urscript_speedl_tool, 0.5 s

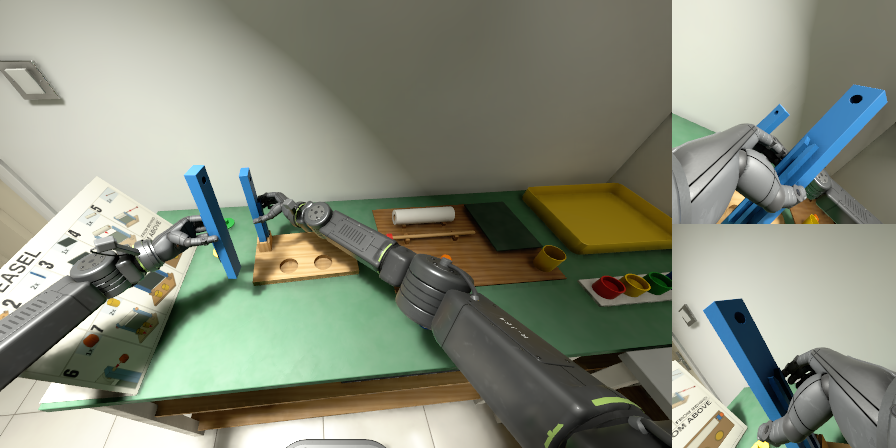R -209 458 507, -93 36 -7, -11 -9 99, 60, tips 13 4 105, 18 76 106, 3 76 106, -10 75 102, -23 78 91. L -244 377 355, 100 0 0, 0 0 -100, 30, tips 15 -16 105, 17 -60 106, 3 -59 105, -10 -58 102, -23 -57 92. Base. Head 0 45. Camera 625, 0 71 71, 100 0 0

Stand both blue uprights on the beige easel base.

speedl(in_tool([0.001, 0.000, -0.042, 0.00, 0.00, 0.00]), a=5) # right
rq_move(57) # right
set_thumb([0.000, 0.000, 0.000]) # right
set_index([0.000, 0.000, 0.000]) # right
set_middle([0.000, 0.000, 0.000]) # right
set_ring([0.000, 0.002, 0.000]) # right
set_little([0.000, 0.000, 0.000]) # right
speedl(in_tool([0.000, 0.000, 0.000, 0.00, 0.00, 0.00]), a=5) # left
rq_move(207) # left
set_thumb([0.000, 0.000, 0.000]) # left
set_index([0.000, 0.000, 0.000]) # left
set_middle([0.000, 0.000, 0.000]) # left
set_ring([0.000, 0.000, 0.000]) # left
set_little([0.000, 0.000, 0.000]) # left
set_base([0.000, 0.000, 0.000])
set_head([0.00, 0.00])
